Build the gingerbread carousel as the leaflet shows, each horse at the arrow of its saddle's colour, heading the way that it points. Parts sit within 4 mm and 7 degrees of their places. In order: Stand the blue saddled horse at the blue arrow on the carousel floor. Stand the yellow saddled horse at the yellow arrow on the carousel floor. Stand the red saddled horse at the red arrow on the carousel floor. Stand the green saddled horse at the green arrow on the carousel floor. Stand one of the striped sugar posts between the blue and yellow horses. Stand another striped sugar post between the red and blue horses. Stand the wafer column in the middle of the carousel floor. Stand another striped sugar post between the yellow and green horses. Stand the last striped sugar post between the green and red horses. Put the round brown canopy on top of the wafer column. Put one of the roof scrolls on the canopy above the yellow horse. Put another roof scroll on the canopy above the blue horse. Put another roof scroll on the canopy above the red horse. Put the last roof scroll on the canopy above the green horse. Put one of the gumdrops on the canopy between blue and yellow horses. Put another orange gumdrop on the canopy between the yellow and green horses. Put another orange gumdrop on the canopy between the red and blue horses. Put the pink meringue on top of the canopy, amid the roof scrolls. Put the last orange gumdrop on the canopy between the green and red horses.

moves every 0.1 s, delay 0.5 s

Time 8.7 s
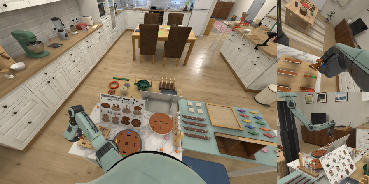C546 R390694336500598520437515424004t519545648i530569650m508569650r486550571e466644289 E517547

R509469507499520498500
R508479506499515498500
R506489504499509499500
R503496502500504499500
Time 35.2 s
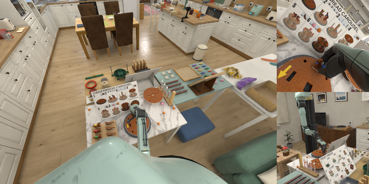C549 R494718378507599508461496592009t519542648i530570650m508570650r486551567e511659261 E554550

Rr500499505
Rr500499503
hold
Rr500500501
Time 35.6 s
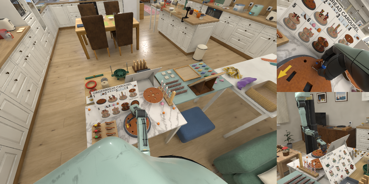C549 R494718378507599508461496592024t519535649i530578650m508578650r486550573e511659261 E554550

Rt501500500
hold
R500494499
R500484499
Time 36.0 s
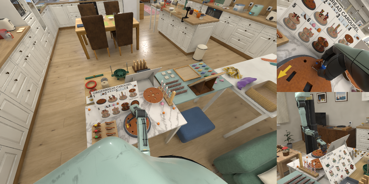C549 R494718378507599508461496592025t519534649i530578650m508578650r486549579e511659261 E554550

R496474498
R487467495500501499500
R472470491
R454482486499502499500
R443493483499502498500
R439497482500502498500
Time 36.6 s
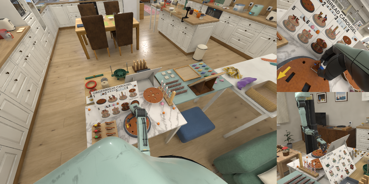C549 R493712378507599508461495592025t520534649i530578650m508578650r486549580e511659261 E554550

R440498481500502498500
R440498481500502499500
R440498482499502499500
R440497482499503499500
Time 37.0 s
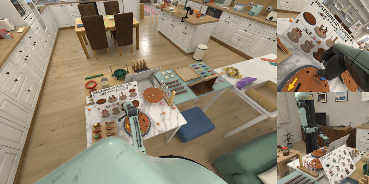C549 R474703372509599507464497593025t520534649i530578650m508578650r486549580e508659259 E554550

R440498481499503498500
R440498481
R443499483500501499500
R448502484500502499500
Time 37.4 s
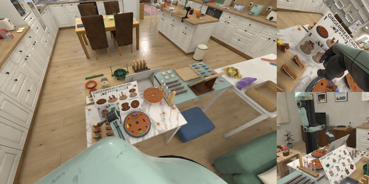C549 R447702365513599507467498594025t520534649i530578650m508578650r486549580e501658262 E554550

R460506487
R478511492
R491511496
hold
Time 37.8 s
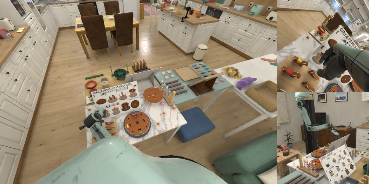C549 R421702357516598506471499596025t520534649i530578650m508578650r486549580e488655267 E554550

hold
R501500499500500500500
hold
hold
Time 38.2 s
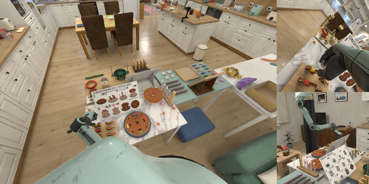C549 R409706353517598505472500596025t520534649i530578650m508578650r486549580e480652269 E554550

hold
hold
R502507499
R502516498
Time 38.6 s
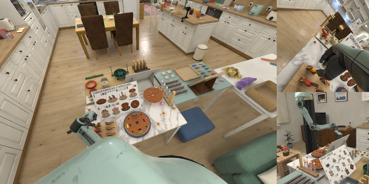C549 R408706353517598505472500596025t520534649i530578650m508578650r486549580e480652269 E554550

R501524497
R501526497
R501523497
R501516497
R501508498
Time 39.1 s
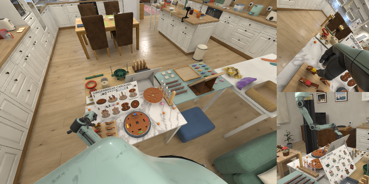C549 R409708353517598505472500596025t520534649i530578650m508578650r486549580e480652269 E554550

hold
hold
hold
Rt500504500i500496500m500496500
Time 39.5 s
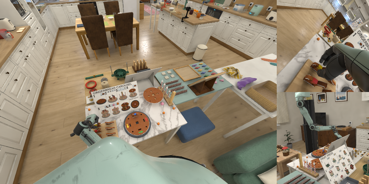C549 R409719352517598505472500596025t520534649i530578650m508578650r486549580e480652269 E554550

Rt500505500i500495500m500494500
Rt500505500i500495500m500494500
Rt500505500i500494500m500494500
Rt500505500i500494500m500494500
Rt500505500i500494500m500494500
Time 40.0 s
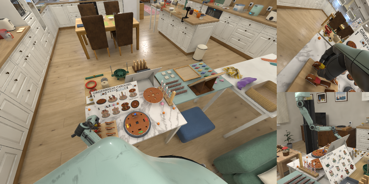C549 R409720352517598505472500596025t520534649i530578650m508578650r486549580e480652269 E554550

Rt499500500i500494500m500497500
Rt500506498i500497499m500497498
Rt501516494i499494497m499493496r500500497
Rt503526490i498491495m499490494
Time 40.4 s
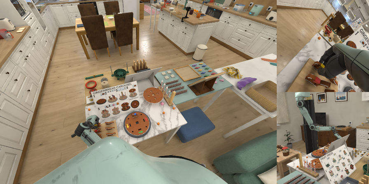C549 R409720352517598505472500596010t520541649i530571650m508570650r486549580e480652269 E554550

Rt503525490i498489495m499489494r500500496
Ri497488495m499488494r500500497
Rr500500497
Rr500500497
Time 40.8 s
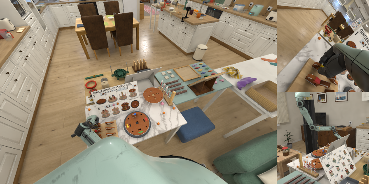C549 R409720352517598505472500596006t520542649i531567650m508567650r486549579e480652269 E554550

Ri498487495r500501497
R501497499r500501497
R501491499e499491501
R500483499r500501497e499482501
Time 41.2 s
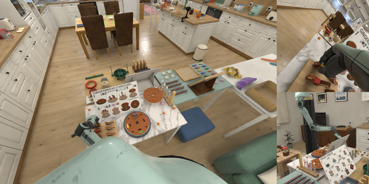C549 R409720352517598505472500596004t520544648i530568650m508567650r486549575e480652269 E554550

R500477499500500501500e499478501
R500474499e499478501
R501476499r500501499e498478502
R501480499e498478502
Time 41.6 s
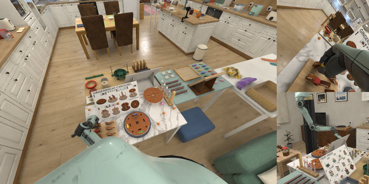C549 R409720352517598505472500596004t520544648i530568650m508567650r486550571e481651269 E554550

R500487500e497479502
R500495500e497488502
R501499499
hold
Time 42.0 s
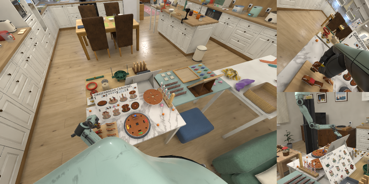C549 R409718352516599505472500596004t520544648i530568650m508567650r486551568e481651269 E554550

hold
hold
R506494499500503500500
R514489500499507500500
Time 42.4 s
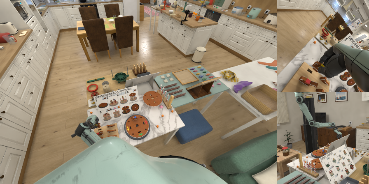C549 R409720352516599505472500596004t520544648i530568650m508567650r486551568e481653269 E554550

R527491502498512501500
R538495503497518502500
R547499503496523503500
R552502504496526503500
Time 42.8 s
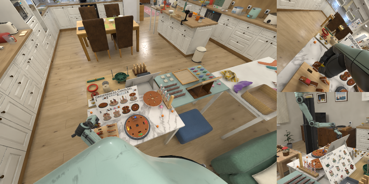C549 R410719352516599505474500596004t520544648i530568650m508567650r486551568e481653268 E554550

R552504504496528503500
R550503503497529503500
R550503503497529503500
R550503503497529504500
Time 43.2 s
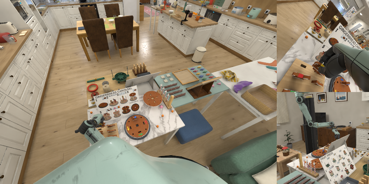C549 R425716353513599496499504600004t520544648i530568650m508567650r486551568e487655267 E554550

R551503503498529504500
R551504502498528504500
R553504502498528504500
R553505502499527504500
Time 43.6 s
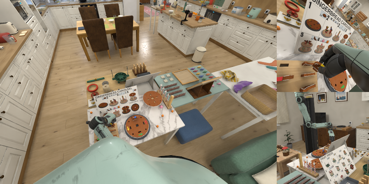C549 R447718354503599487541510590004t520544648i530568650m508567650r486551568e494656266 E554550

R548507502499523503500
R540509501500519502500
R525512501500512501500
R512513500500506500500
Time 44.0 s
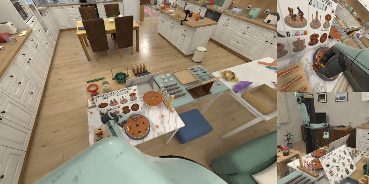C549 R470720355489598486575518564004t520544648i530568650m508567650r486551568e500657266 E554550

R504508499
R501502499
hold
hold
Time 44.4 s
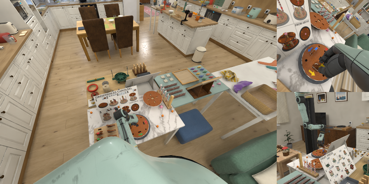C549 R486724356480597490589522540004t520544648i530568650m508567650r486551568e504658265 E554550

hold
R500500499500501500500
hold
Rt502523492
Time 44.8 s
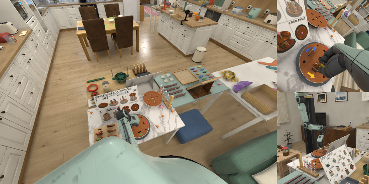C549 R487726357481598490590522538004t520544648i530568650m508567650r486551568e504658266 E554550

hold
hold
R500505500500498502500
R500510501500496504500
R500509500
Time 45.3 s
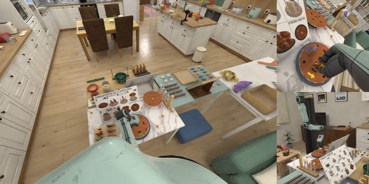C549 R487726357480598490590522538004t520544648i530568650m508567650r486551568e504658266 E554550

R501505499
R501503499
R501502499
R503501497
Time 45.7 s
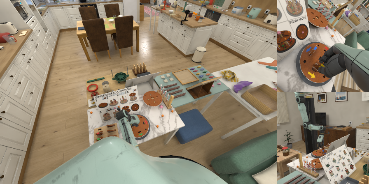C549 R487728357478597489588525540004t520544648i530568650m508567650r486551568e504658266 E554550

R505501495
R503501495501500496500
R499500497502500492500
R494501498501501489500
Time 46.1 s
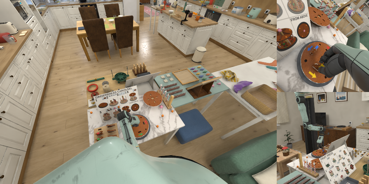C549 R487730357477597489588525541004t520544648i530568650m508567650r486551568e505658266 E554550

R491502499499502486500
R491503501497502486500
R492503503495501488500
R494504503495501492500
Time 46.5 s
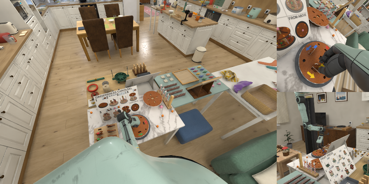C549 R488730356483598491589519541004t520544648i530568650m508567650r486551568e504658264 E554550

R496505502497501496500
R498505500
R499504500
hold
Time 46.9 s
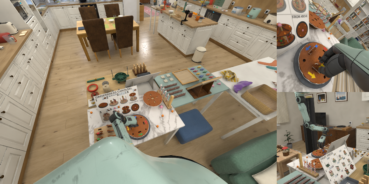C549 R485732356503599487592502538004t520544648i530568650m508567650r486551568e497655273 E554550

R500501499
hold
hold
Rt501512496i499493498m500493497
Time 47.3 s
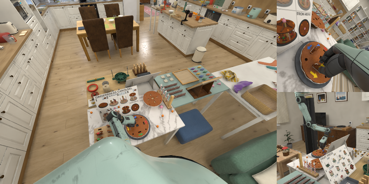C549 R484734357507599484593500537004t520544648i530568650m508567650r486551568e494653277 E554550

Rt500501500i500499500m500499500
Rt500499500i500501500m500501500
hold
Rt500500499i500501500m500501500
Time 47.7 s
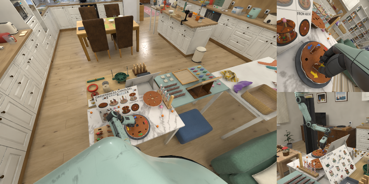C549 R483734357506599484593500537005t520544648i531568650m508567650r486551568e494653278 E554550

Ri500501500m500501500
Rt500496500i500505500m500505500r500500501
Rt500491500i500509499m500510499r500498505
Ri500507500m500508500r500499506
Rt500496500m500504500r500499507
Rr500499506
Rr500498505
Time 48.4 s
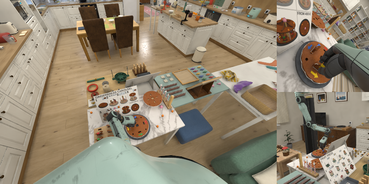C549 R483734357506599484593500537009t520542648i531570650m508570650r486551568e494653278 E554550

Rr500499503
hold
hold
R501489499
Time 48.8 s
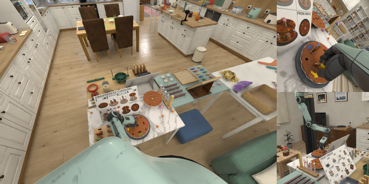C549 R483734357506599484593500537026t519534648i531578650m508578650r486550575e494653277 E554550

R499477499500499500500
R493470497499495500500
R483467495499490501500
R467475491499481501500
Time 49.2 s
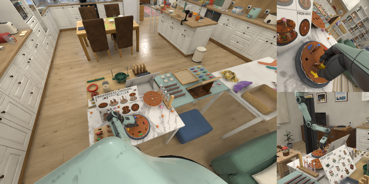C549 R483734357506599484593500537025t519534648i531578650m508578650r486548579e494653278 E554550

R453487487498473502500
R449494486498470502500
R451497487498470502500
R452498487497470502500
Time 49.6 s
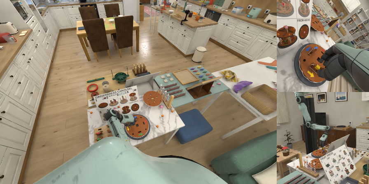C549 R480722356507599484589501545025t519534648i531578650m508578650r486548579e495655273 E554550

R453498487497469503500
R454498487497469503500
R453498487497469502500
R451498487497469501500
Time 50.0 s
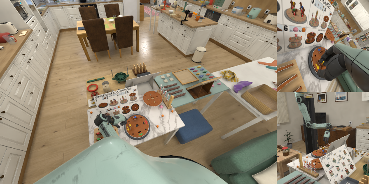C549 R459718351512598485562504578025t519534648i531578650m508578650r486548579e493656267 E554550

R450499487497470501500
R453501488497473502500
R459504489498478502500
R473509491499485501500
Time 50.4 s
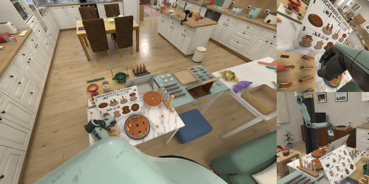C549 R438717346517598487519509598025t519534648i531578650m508578650r486548579e491656264 E554550

R486512495499492501500
R495508497499497501500
R499502499
hold
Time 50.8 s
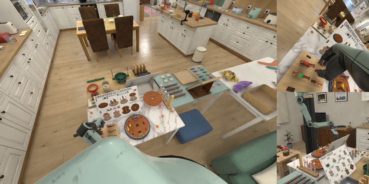C549 R418718341521597491479514597025t519534648i531578650m508578650r486548579e486655265 E554550

hold
hold
hold
hold
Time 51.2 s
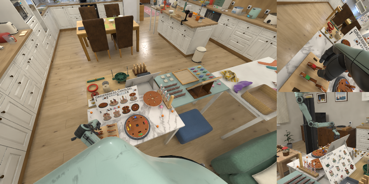C549 R414721340522597491472515595025t519534648i531578650m508578650r486548579e484654266 E554550

R501508499
R501516499
R500523500501500501500
R500527500
R500523500
R500516500
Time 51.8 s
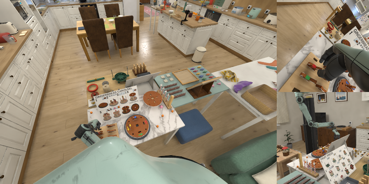C549 R414722340521597491472514595025t519534648i531578650m508578650r486548579e484654266 E554550

R501508499
hold
hold
hold
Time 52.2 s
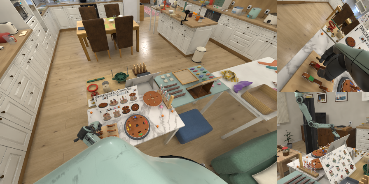C549 R414733340521597491472514595025t519534648i531578650m508578650r486548579e483653267 E554550

Rt500501500i500498500m500498500
Rt500504500i500494500m500495500
Rm500495500
Rt500504500i500494500m500495500
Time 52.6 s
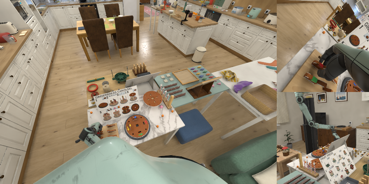C549 R414736340520598492472514595025t519534648i531578650m508578650r486548579e482653267 E554550

Rt500503500i500494500m500495500
Rt500503500i500494500m500495500
Rt500503501i500494500m500495500
Rt500504501i500497500m500495500
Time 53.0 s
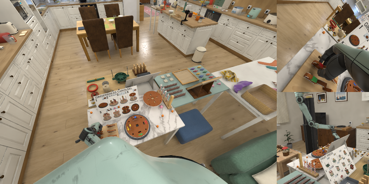C549 R414736340520598492472514595018t520537648i531573650m508574650r486548579e483653267 E554550

R500499499t500499500i500499499m500494500
R500491499t500507497i499495498m500498498
R501482499500499501500t501518494i498490497m500495496r500500497
R503474499500496501500t502527490i497487495m499492494r500500496
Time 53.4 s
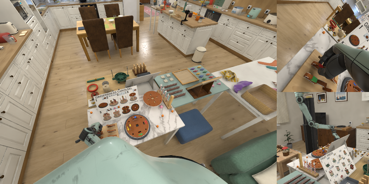C549 R414736340520598492472514595009t520539649i531567651m508568650r486548579e482653267 E554550

R505468500500493500500t503526491i497487495m499489495
R514464503499489500500i497486494m499488494r500500497
R524462506498485501500r500500497
R534469509498482501500r500501497
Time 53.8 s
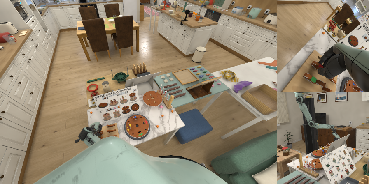C549 R414731340520598492471513595006t519541649i531565650m508566650r486548579e484654266 E554550

R543476512498481501500m498487494r500501497
R547484513498480501500
R547491513498479501500t504524491r500501497
R547495513498479500500
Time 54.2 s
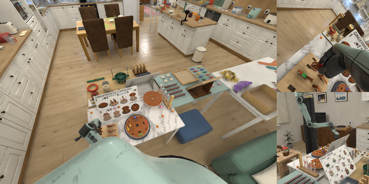C549 R420716342520598495456514589004t519543648i531565650m509567650r486548574e492657263 E554550

R547498513497479500500
R547500513497479500500r500501498
R548500513498478499500
R550500514498477499500
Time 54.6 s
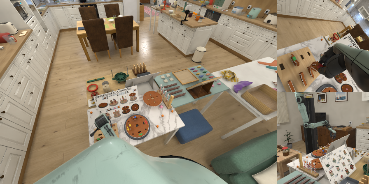C549 R439708348518598498430514570004t519542648i531565650m508566650r486550570e501659260 E554550

R553501514497476498500
R555501515497476498500
R555502516497476498500
R555505516497476497500
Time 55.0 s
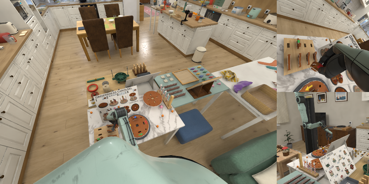C549 R460707354518598501411516543004t519542648i531565650m508566650r486551568e506659263 E554550

R555511515498477497500
R553517514498478497500
R543524511498480497500
R530531508499484497500
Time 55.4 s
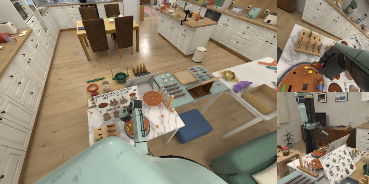C549 R484708361518598505402518507004t519542648i531565650m508566650r486551567e510656275 E554550

R517531504500489497500
R507524501500493498500
R502513499
R500505498
